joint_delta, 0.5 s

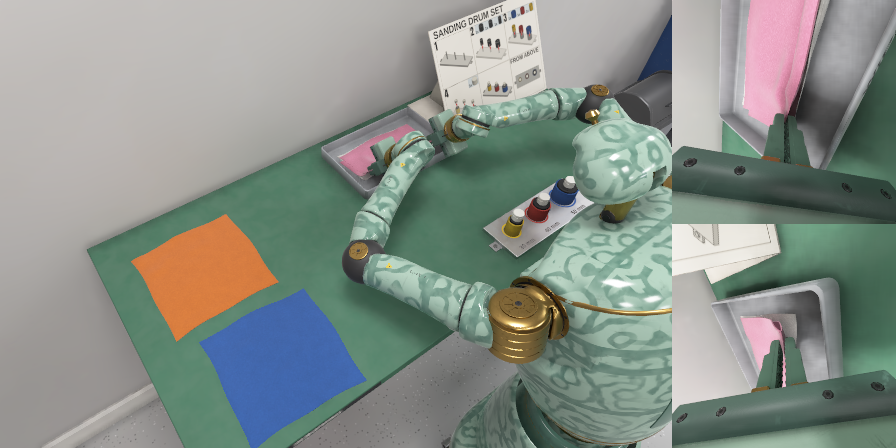R joints 117 25 -97 94 -148 85 -39, 705 -93 36, 64 1 -76, -76 1 -64, 6. L joints 96 24 -69 94 75 -105 5, 707 97 35, 64 -1 -77, -77 0 -64, 3. Torso joints 131. Base. Camera -29 744 958, 53 -38 -76, -58 -81 0

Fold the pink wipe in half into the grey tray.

R503502500504501502500516 L502501500505505494505519 B500500500
